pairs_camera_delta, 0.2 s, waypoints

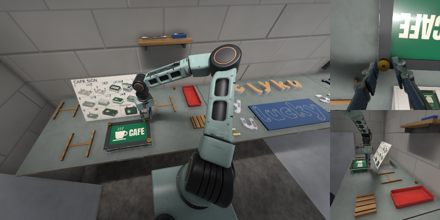R -122 51 739, -2 64 77, -89 34 -31, 33. Base. Head -8 50. Camera 690, 0 -64 -77

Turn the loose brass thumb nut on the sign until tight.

position x=+0 y=+0 z=+0 rotation rx=+0.1 ry=+0.0 rz=+0.1 grip=-32 | base forward=+0 left=+0 turn_left=+0.0
